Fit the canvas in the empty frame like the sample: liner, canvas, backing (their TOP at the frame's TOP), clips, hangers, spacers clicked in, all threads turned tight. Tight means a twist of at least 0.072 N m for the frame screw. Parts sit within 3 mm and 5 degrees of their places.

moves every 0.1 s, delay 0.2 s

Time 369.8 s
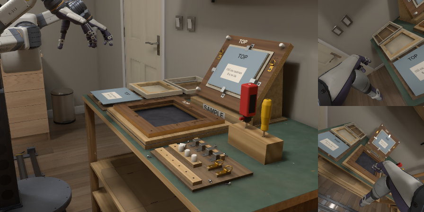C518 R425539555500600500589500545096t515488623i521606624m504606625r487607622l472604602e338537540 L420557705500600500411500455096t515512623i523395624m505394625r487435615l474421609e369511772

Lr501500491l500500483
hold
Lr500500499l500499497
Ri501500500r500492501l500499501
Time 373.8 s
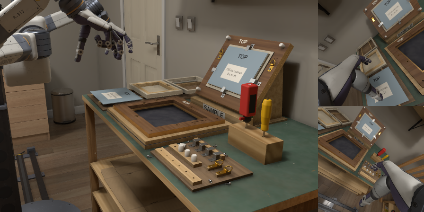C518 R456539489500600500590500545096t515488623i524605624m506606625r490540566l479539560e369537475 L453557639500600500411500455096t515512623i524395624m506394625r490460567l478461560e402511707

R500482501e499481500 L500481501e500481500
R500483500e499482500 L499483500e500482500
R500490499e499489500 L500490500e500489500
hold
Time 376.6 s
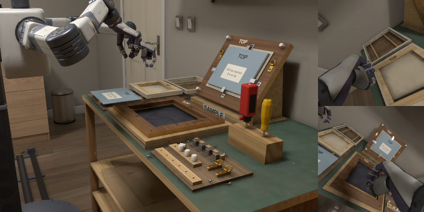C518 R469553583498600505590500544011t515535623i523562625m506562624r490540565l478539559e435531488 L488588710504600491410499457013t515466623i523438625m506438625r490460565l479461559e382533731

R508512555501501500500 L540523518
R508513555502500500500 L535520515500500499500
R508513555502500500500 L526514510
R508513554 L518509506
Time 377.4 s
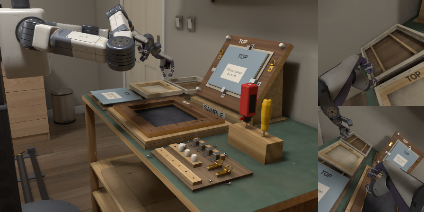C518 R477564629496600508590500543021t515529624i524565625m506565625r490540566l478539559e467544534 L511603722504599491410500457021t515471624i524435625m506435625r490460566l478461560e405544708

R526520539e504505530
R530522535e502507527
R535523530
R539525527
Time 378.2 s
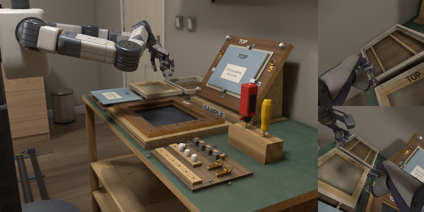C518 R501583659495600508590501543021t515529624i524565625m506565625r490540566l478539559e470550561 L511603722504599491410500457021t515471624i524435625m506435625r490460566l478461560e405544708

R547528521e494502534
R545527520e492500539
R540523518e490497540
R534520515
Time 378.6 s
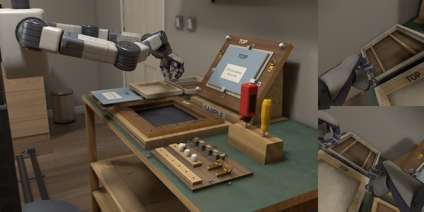C518 R518593667495600508590501543021t515529624i524565625m506565625r490540566l478539559e468552574 L511603722504599491410500457021t515471624i524435625m506435625r490460566l478461560e405544708

R526514510
R518509507
R510504503
hold
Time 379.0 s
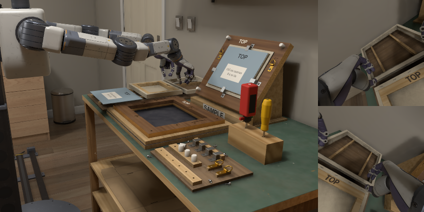C518 R532602674495600509590501544021t515529624i524565625m506565625r490540566l478539559e463551592 L511603722504599491410500457021t515471624i524435625m506435625r490460566l478461560e405544708

hold
hold
hold
hold
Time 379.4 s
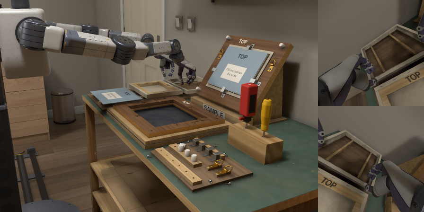C518 R534603675496599509590500543021t515529624i524565625m506565625r490540566l478539559e461550596 L511603722504599491410500457021t515471624i524435625m506435625r490460566l478461560e405544708

R500505500 L500505500
R501510499 L500511500
R501516499 L500516499
R501517499501501500500 L501518500
R500516500 L500517500
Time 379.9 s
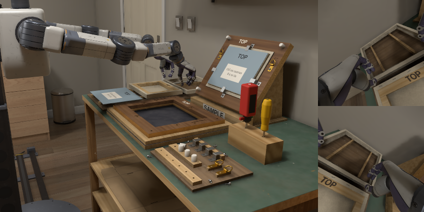C518 R534605675496599509590500543021t515529624i524565625m506565625r490540566l478539559e461551596 L511605722504599491410500457021t515471624i524435625m506435625r490460566l478461560e406545708

R500512500t500505500i500496500m500495500 L500512499t500495500i500504500m500505500
R498507500 L499506499
R498502499t500505500i500496500m500495500 Lt500495500i500504500m500506500
Rt500504500i500495500 Li500504500m500501499
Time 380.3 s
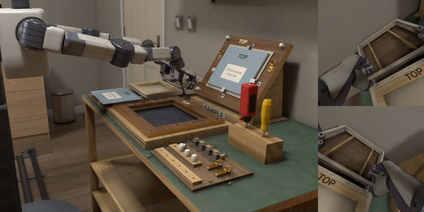C518 R534611674496599510590500543020t515529624i524564625m506564625r490540566l478539559e459553598 L511611722504599491410500457019t515470624i524436625m506436626r490460566l478461560e406548705

Rt500499500m500500499 L499500500t500501500i500504500m500501499
Ri500495500 Li500505500
Ri499495500 Li500505500
Ri499495500 Lt500498500i499500500
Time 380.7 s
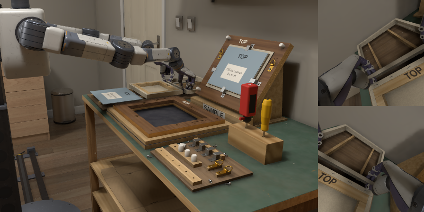C518 R534612674496599510590500543012t515532625i524558625m506562626r490540566l478539559e460554596 L511612722505599491410500457012t515467625i524442625m506438626r490460566l478461560e406548706

Rt501509498i499498499m500497499r500500499 Lt501489497i499502498m500504498r500500499l500500499
Rt502518495i499495497m500494498r500500497l501500497 Lt502481494i498506497m500507497r500500497l501500497
Rt502524491i498492495m500491496 Lt502477491i498509496m499510495
R500499500t502521492i498491496r500500497 Lt502479492i498509497m499511495r500500497l501499497
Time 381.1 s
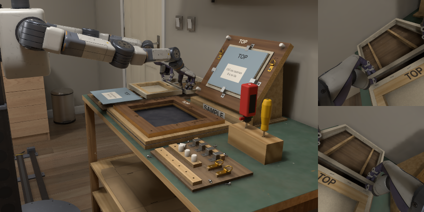C518 R534612674496599510591500543011t515531625i524555626m506561625r490540566l478539559e460554597 L511612722504599491410500457011t515468625i524443625m506439625r490460566l478461559e406548706

R500496500i498490496m499489495r500500497l501500498e500494501 L500496500m499512495r500500497l501499497e500496500
R500489500l501500498e500487501 L500489500r500500497e500489500
R500481500r500500497l500500498e500480501 L500482500r500500497l500500498e501481500
R499475500l500500498e501477499 L499475500e500476501
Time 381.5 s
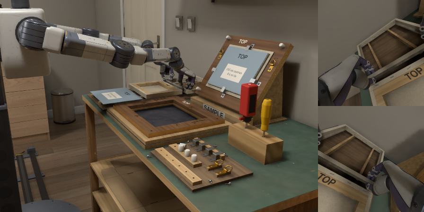C518 R534611674496599510590499543009t515534624i524556625m507562625r490540562l479539556e460553596 L511611722505599491410500457009t515466624i523444625m506439625r490460562l479460556e406548706

R499470499m499488495r500501497l500500498e502475498 L500470500r500499497l500500498e499473502
R500472500t501518494i497487495m500493497l500501498e501475499 L500472499i498512495m500507497l500499498e500474501
R500475500e500476500 L500475499e500476501
R500478500r499501498l500501499e500478501 L500478500e500478500
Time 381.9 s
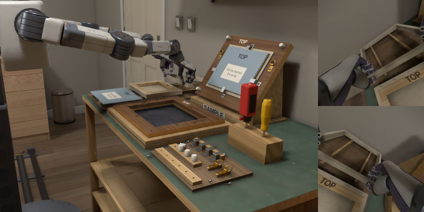C518 R534601674496599510590500543006t515536623i524557625m506558624r490540559l479539554e460544596 L511601722504599491410500457007t515464624i524442625m506442624r490460559l479460553e406538707

R500478500e500478500 L500478500t501481493r500499499l500499499e500478500
R499477500e500477500 L500477500e500477500
R499479500r500501499l500501499e500477501 L500479500e500478499
R500484500e498479503 L500483500r499499499e501480497
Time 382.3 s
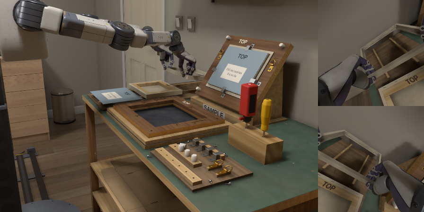C518 R534591674496599510591500542006t515536624i524558626m506558624r490542557l478541552e460534596 L511591722504599491410500457007t515464624i524443625m506442625r490459557l478459552e406529707

R500492500 L500492499e501489498
hold
hold
hold
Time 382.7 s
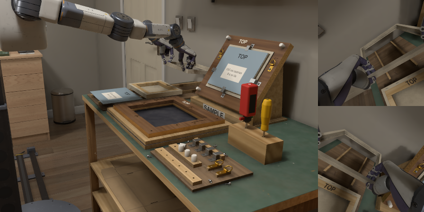C518 R534584674496599510591500542006t515536624i524558626m506558624r490542556l478542551e460526597 L511584722505599491410500457007t515464624i524443625m506442625r490458556l478458551e406521706

hold
R490499494 L490499493
R479500486 L479500486
R468502478 L468501478
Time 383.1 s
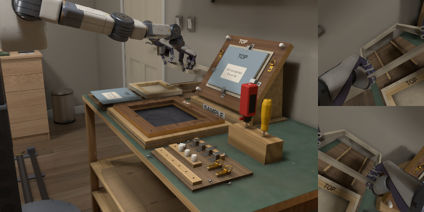C518 R534585674496599510591500542006t515536624i524558626m506558624r490542556l478542551e460526596 L511585722504599491410500457007t515464624i524443625m506442625r490458556l478458551e406521706

R462501474500499500500 L462500473
R458502471e507512446 L458501470
R455502470e503509449 L456502469499500500500
R455503469e500509454 L455502469
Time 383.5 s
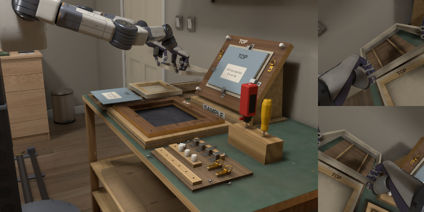C518 R523585666496599510590499543006t515536624i524558626m506558624r490542556l478542551e465533576 L499585714505600491410500456007t515464624i524443625m506442625r490458556l478458551e395518720

R455503469e497508457 L455503468
R455503470e495507461 L455503468
R455503470e493506463 L455502468t501482493r500499500
R455503470e492506465 L455502468
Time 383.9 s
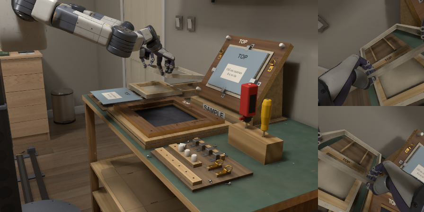C518 R504586653496599510590499543006t515536624i524558626m506558624r490542556l478542551e465537556 L481586701505599491410501456007t515464624i524443625m506442625r490458556l478458551e383518730

R455503470e492504467 L456503468
R454503469 L456503468
R455503470500499501500 L456503468
R456503470t501517494i497486495r500501500 L456502468
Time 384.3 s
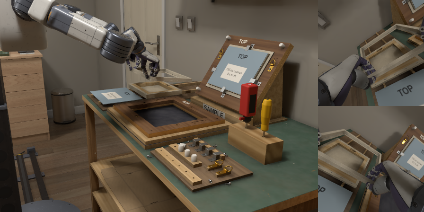C518 R485587640496599510590499543006t515536624i524558626m506558624r490542556l478542551e462539541 L462587688505599491410501456007t515464624i524443625m506442625r490457556l478458551e375519734

R456503470 L456503469
R460503474e490500478 L461503472500500500500
R466503478 L467503476
R475502484 L476502482
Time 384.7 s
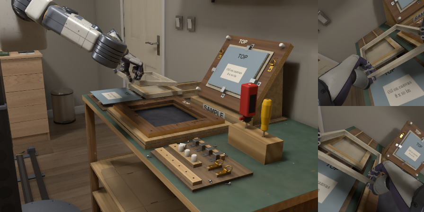C518 R467588627496599510590499543006t515536624i524557626m506558624r490543556l478542551e457541528 L444588675505599490410501456007t515464624i524443625m506442625r490457556l478458551e370523735

R482502489 L483501487
R490501494 L491501492
hold
hold
